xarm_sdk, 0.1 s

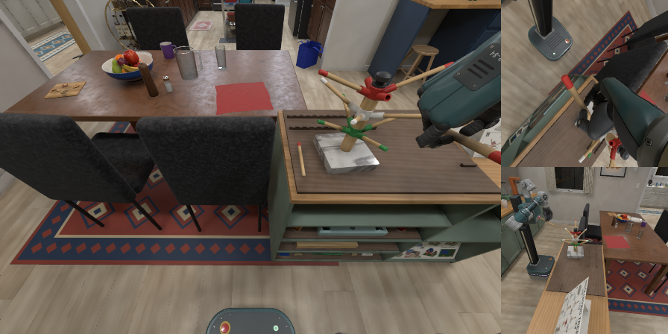R 352 -316 336, 16 -55 -82, -5 83 -56, 1, tips 18 34 106, 18 57 108, 7 45 63, -10 43 56, -22 42 51. Base. Head 0 50. Camera 129 -4 535, 64 0 -77, 0 -100 0
arm.set_servo_cartesian([352.2, -315.7, 335.5, -145.7, 5.8, -172.6])
arm.set_gripper_position(13)
arm.move_thumb(17.9, 34.5, 106.3)
arm.move_index(18.4, 57.2, 108.0)
arm.move_middle(6.7, 44.6, 63.2)
arm.move_ring(-10.2, 42.9, 56.0)
arm.move_little(-22.2, 42.1, 51.1)
base.move(0.0, 0.0, 0.0)
head.move(0.0, 50.0)

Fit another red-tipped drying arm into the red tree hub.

arm.set_servo_cartesian([380.5, -349.1, 332.4, -158.1, 3.2, -173.1])
arm.set_gripper_position(0)
arm.move_thumb(18.1, 40.0, 103.7)
arm.move_index(19.4, 51.8, 105.1)
arm.move_middle(6.7, 44.6, 63.1)
arm.move_ring(-10.3, 43.3, 56.3)
arm.move_little(-21.4, 41.8, 51.3)
head.move(-0.2, 50.0)
